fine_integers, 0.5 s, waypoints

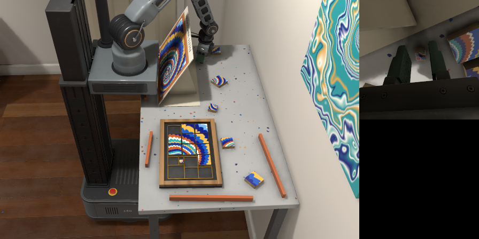R 384 244 852, -16 2 -99, 20 98 -1, 30. Base. Camera 262 -1329 2007, 1 70 -71, 100 0 1
38416,24396,85150,-2956,-29682,-124,3048,0,0,0

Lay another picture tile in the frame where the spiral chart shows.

38368,24475,84783,-2953,-29704,-148,1048,14,-1,-2
